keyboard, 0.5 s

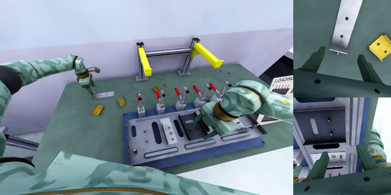R 234 418 153, -18 98 -8, 36 0 -93, 62. L -380 508 470, 1 100 -2, 23 -2 -97, 72. Base. Head 10 52. Camera 591, 0 79 62, 100 0 0

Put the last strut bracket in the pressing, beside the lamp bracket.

L> a11 f6 w5 e2
